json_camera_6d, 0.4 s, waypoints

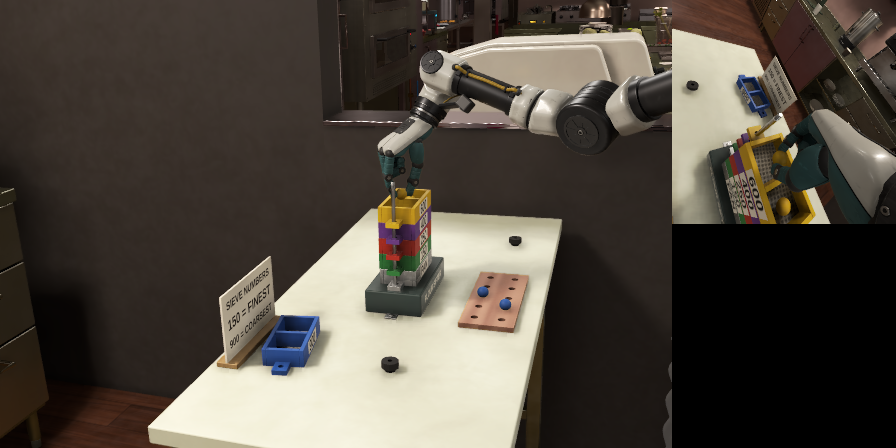R 126 -65 1451, 3 96 29, -92 14 -36, 8, tips 15 32 125, 16 64 126, 7 45 63, -11 43 56, -22 41 51. Base. Camera 1375, -5 -95 -31
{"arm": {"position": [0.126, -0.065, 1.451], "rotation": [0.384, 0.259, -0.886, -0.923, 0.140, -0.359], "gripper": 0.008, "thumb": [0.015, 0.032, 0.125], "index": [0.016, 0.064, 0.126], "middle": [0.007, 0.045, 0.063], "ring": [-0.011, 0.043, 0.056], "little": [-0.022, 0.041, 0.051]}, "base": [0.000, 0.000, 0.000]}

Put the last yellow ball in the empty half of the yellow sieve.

{"arm": {"position": [0.125, -0.034, 1.460], "rotation": [0.383, 0.263, -0.885, -0.923, 0.142, -0.357], "gripper": 0.000, "thumb": [0.016, 0.045, 0.121], "index": [0.017, 0.051, 0.121], "middle": [0.007, 0.044, 0.063], "ring": [-0.011, 0.044, 0.055], "little": [-0.021, 0.041, 0.052]}, "base": [0.000, 0.000, 0.000]}
